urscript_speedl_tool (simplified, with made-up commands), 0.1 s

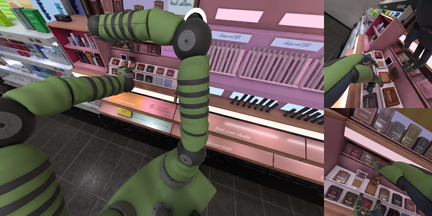R -225 340 655, -3 98 20, 39 -18 91, 0, tips 68 108 100, 23 118 142, 6 120 144. L -189 402 643, 35 33 88, 94 -11 -34, 9, tips 17 -43 146, 23 -113 143, 5 -22 96. Camera 513, 0 79 62, 100 0 0

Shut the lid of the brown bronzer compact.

right: speedl(in_tool([0.000, 0.000, 0.000, 0.00, 0.00, 0.00]), a=5)
right: rq_move(254)
right: set_thumb([0.000, 0.000, 0.000])
right: set_index([0.000, 0.000, 0.000])
right: set_middle([0.000, 0.000, 0.000])
left: speedl(in_tool([0.002, -0.003, 0.001, 0.00, 0.00, 0.00]), a=5)
left: rq_move(236)
left: set_thumb([0.000, 0.000, 0.000])
left: set_index([0.000, 0.000, 0.000])
left: set_middle([0.000, 0.000, 0.000])
